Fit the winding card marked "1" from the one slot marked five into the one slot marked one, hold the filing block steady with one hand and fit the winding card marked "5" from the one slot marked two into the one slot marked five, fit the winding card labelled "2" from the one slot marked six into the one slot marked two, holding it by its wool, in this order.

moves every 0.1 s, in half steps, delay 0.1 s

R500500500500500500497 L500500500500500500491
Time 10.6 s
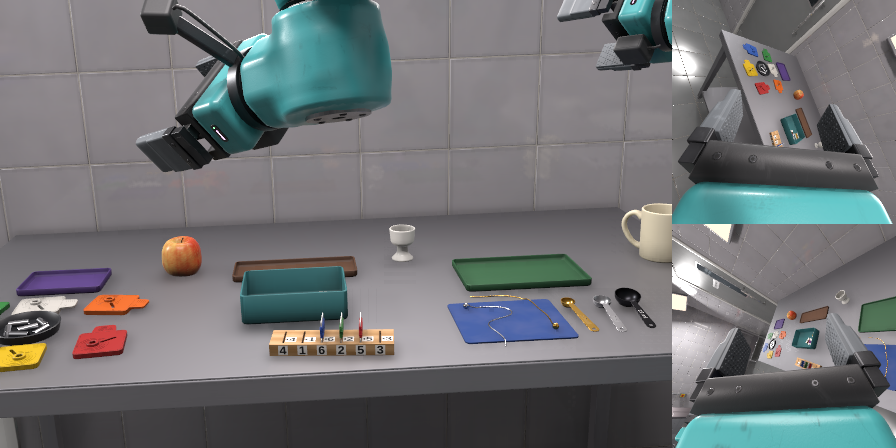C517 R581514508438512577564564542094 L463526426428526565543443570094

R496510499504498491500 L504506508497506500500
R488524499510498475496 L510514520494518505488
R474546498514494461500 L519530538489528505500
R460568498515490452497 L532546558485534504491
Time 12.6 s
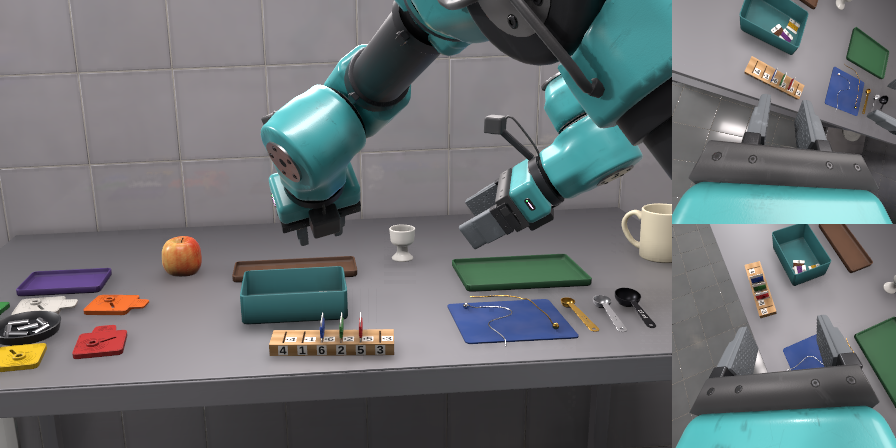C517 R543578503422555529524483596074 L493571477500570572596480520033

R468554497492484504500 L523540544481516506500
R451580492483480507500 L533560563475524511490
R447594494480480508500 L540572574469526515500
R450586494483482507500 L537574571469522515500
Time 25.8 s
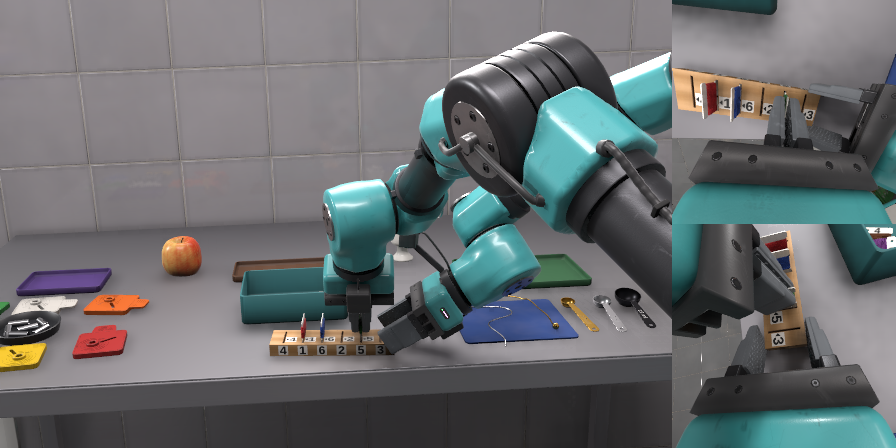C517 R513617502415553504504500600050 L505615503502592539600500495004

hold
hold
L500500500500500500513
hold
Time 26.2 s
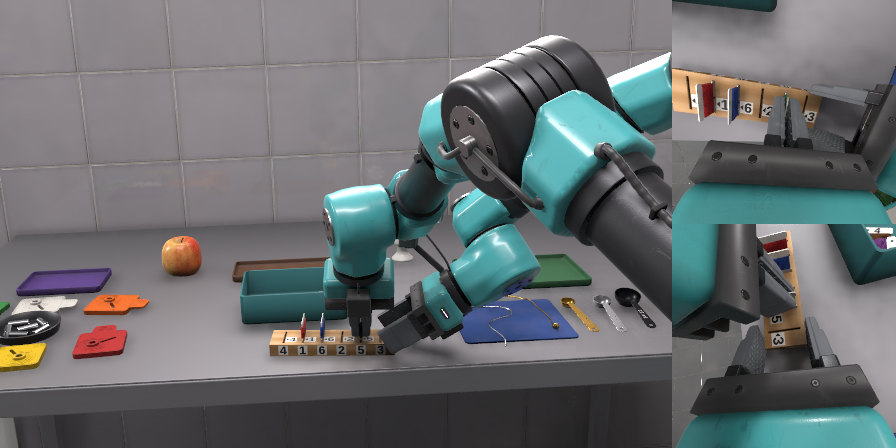C517 R513617502415553504504500600050 L505616503502592539600500495004

hold
hold
L500496500
L500482500
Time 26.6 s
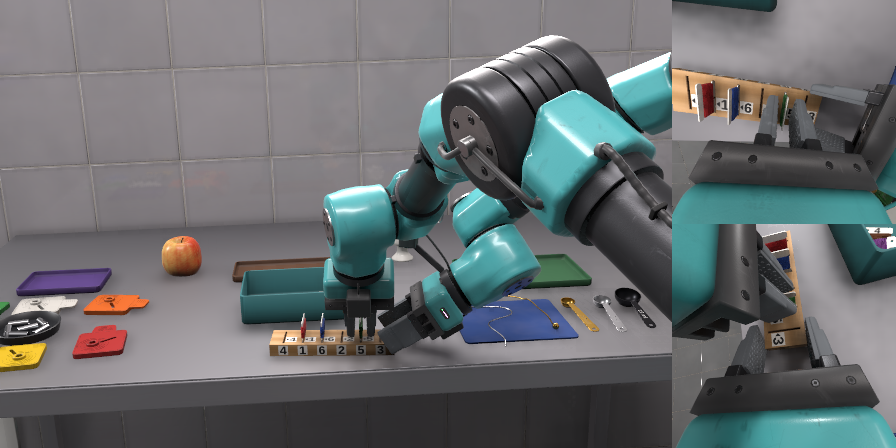C517 R513617502415553504504500600050 L505616503502592539600500495017

L498466499
L493454500
L480450500
L452466502
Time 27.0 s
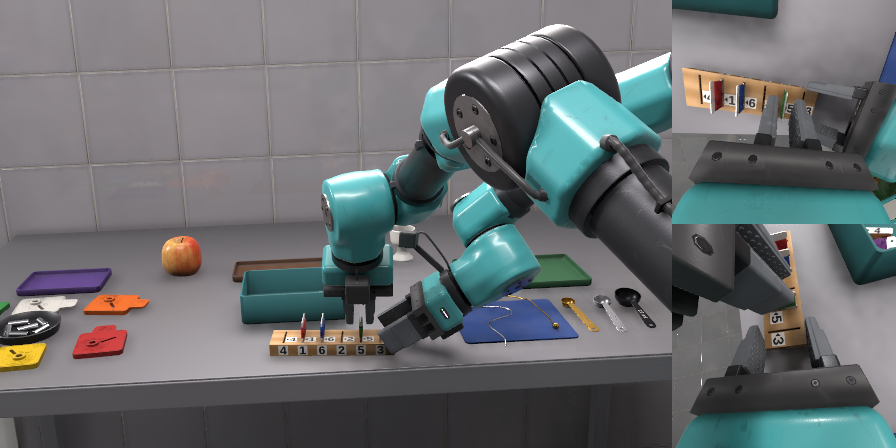C517 R513617502415553504504500600050 L505611503502592539600500495017

L432494502
L440512501
L467518501
L486514502
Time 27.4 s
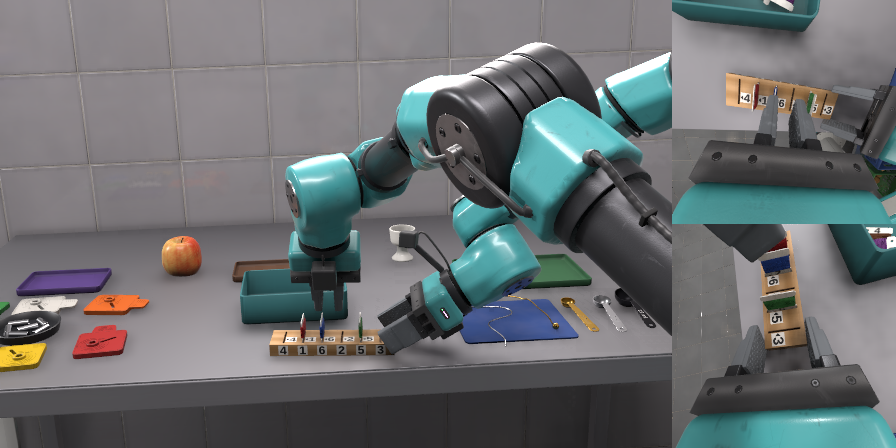C517 R513617502415553504504500600050 L493607504502592539600500495017

L496508502
hold
hold
hold
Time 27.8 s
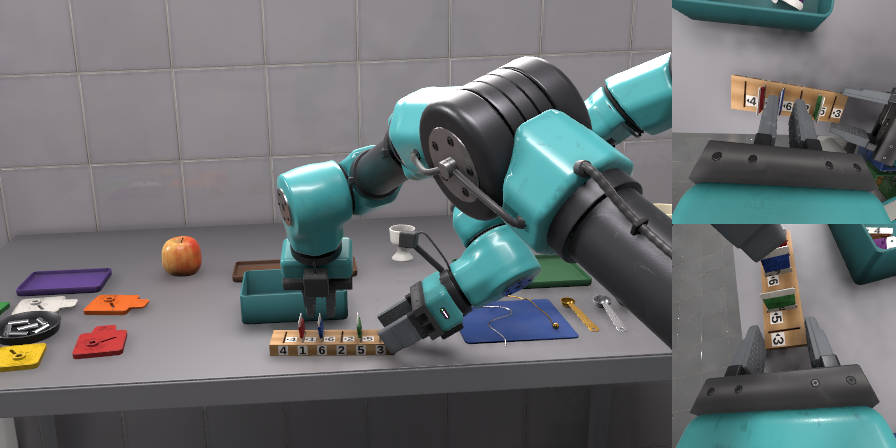C517 R513617502415553504504500600050 L491609504502592539600500495017

L500508500
L500516500
L500528500
L500532500
L500528500
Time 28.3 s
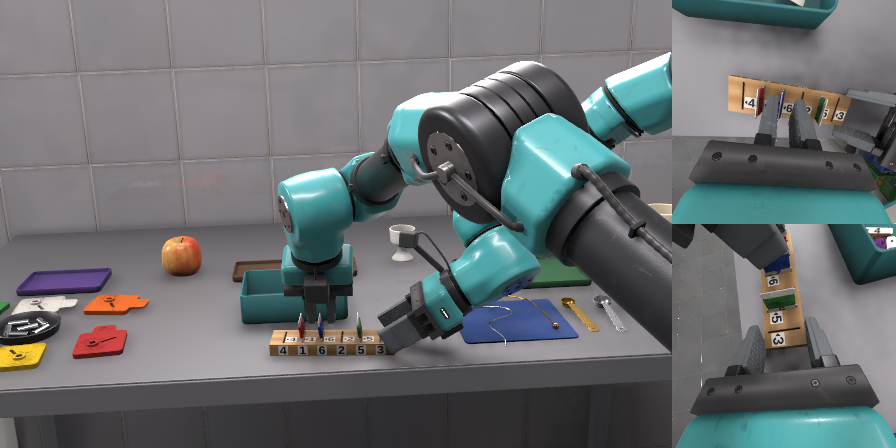C517 R513617502415553504504500600050 L491612504502592539600500495017

L500518500
L500512500
hold
hold
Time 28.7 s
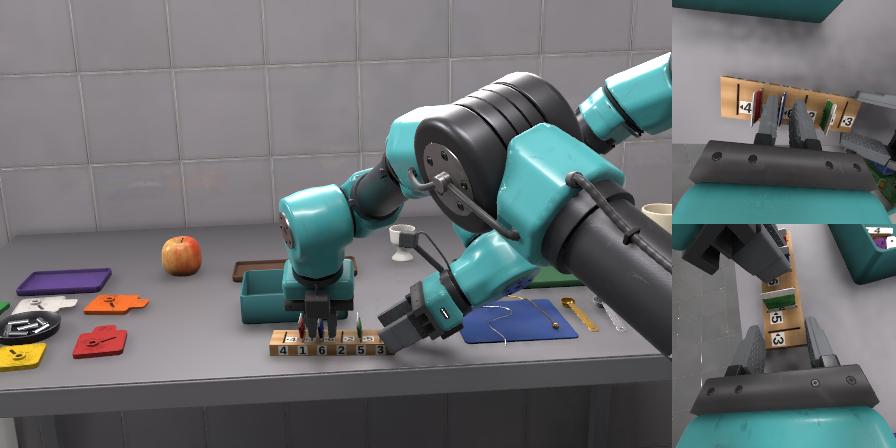C517 R513617502415553504504500600050 L492617504502592539600500495017

L500498500500500500489
hold
L500500500
hold
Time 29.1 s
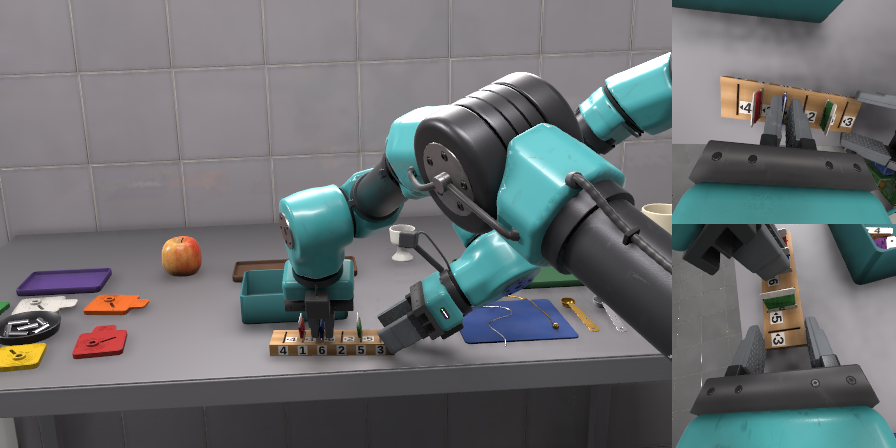C517 R513617502415553504504500600050 L491617504502592539600500495005

L500500500500500500497
hold
hold
L500500500500500500507
